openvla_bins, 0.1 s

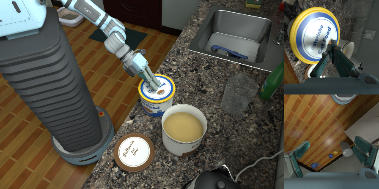R -584 193 640, 5 62 78, 95 -27 15, 120. L 53 -38 846, 67 67 32, 60 -23 -77, 0. Camera 1713, -6 -62 -78

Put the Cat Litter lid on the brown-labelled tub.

128 128 128 128 128 128 255 121 140 115 126 134 134 1
